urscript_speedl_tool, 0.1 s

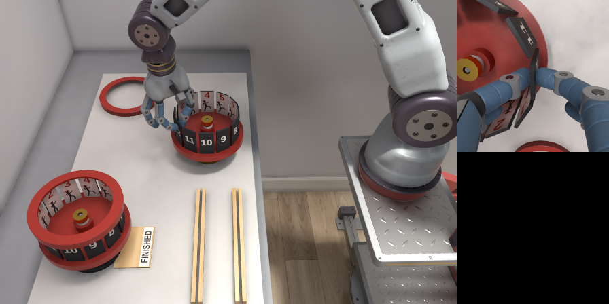R -125 649 737, 8 100 5, -85 9 -53, 0, tips 18 -7 147, 18 9 146, -18 41 147, -18 -41 146. Base. Camera 807, 0 72 70, 100 0 0

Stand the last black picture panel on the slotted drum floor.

speedl(in_tool([0.000, 0.000, 0.000, 0.00, 0.00, 0.00]), a=5)
rq_move(255)
set_thumb([0.000, 0.000, 0.000])
set_index([0.000, 0.000, 0.000])
set_middle([0.000, 0.000, 0.000])
set_ring([0.000, 0.000, 0.000])
set_base([0.000, 0.000, 0.00])
